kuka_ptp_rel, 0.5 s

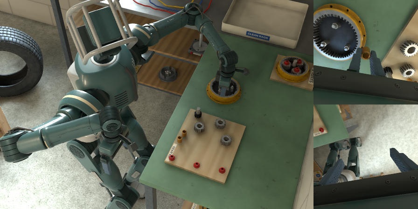R joints 18 118 16 126 -47 99 -141, 260 -325 335, 0 0 -100, 0 -100 0, 110. L joints 93 66 -100 105 -90 83 -131, 435 330 91, -1 0 -100, 18 -98 0, 21. Torso joints 409. Base. Camera 730 -944 1500, -29 58 -76, 90 43 -2

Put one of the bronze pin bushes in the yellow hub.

R: PTP_REL {A1 0.10, A2 -0.04, A3 -0.03, A4 0.04, A5 0.01, A6 0.05, A7 0.03}
L: PTP_REL {A1 -1.52, A2 5.04, A3 1.27, A4 -9.73, A5 0.52, A6 -0.28, A7 -13.97}
L: GRIP(10.4)
